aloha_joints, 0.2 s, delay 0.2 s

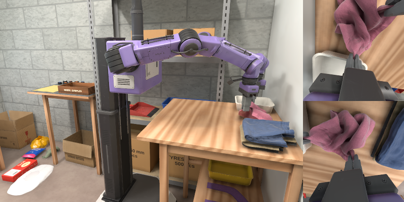R joints 108 -14 37 46 -7 -80 39, 593 41 75, -3 5 -100, 37 -93 -6, 6. L joints 108 15 43 56 -23 -84 -33, 631 182 75, -6 0 -100, -99 -14 6, 6. Torso joints 707. Base. Camera 496 -1016 393, -33 90 -28, 94 34 -1
[1.886, 0.258, 0.742, 0.985, -0.398, -1.473, -0.568, 0.06, 1.883, -0.243, 0.645, 0.805, -0.130, -1.392, 0.674, 0.07, 0.707, 0.000, 0.000, 0.000]

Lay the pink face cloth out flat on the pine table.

[1.999, 0.268, 0.689, 1.081, -0.336, -1.469, -0.319, 0.08, 1.997, -0.209, 0.632, 0.912, -0.093, -1.390, 0.796, 0.08, 0.707, 0.000, 0.000, 0.000]
